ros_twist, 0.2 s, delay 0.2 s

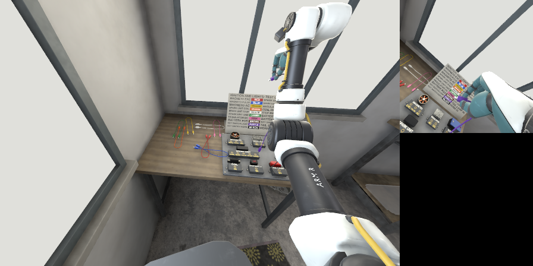R 569 -475 496, 16 -10 -98, 96 -22 18, 0, tips 15 38 124, 16 58 125, 7 45 62, -10 43 56, -22 42 51. Base. Camera 79 -12 665, 74 -20 -64, -25 -97 1

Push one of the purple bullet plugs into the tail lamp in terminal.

twist: {linear: {x: 0.013, y: -0.065, z: -0.023}, angular: {x: -0.71, y: 0.42, z: -0.39}}
gripper: {position: 0.000}
thumb: {thumb_x: 0.000, thumb_y: 0.000, thumb_z: 0.000}
index: {index_x: 0.000, index_y: 0.000, index_z: 0.000}
middle: {middle_x: 0.000, middle_y: 0.000, middle_z: 0.000}
ring: {ring_x: 0.000, ring_y: 0.000, ring_z: 0.000}
little: {little_x: 0.000, little_y: 0.000, little_z: 0.000}
cmd_vel: {linear: {x: 0.000, y: 0.000}, angular: {z: 0.00}}
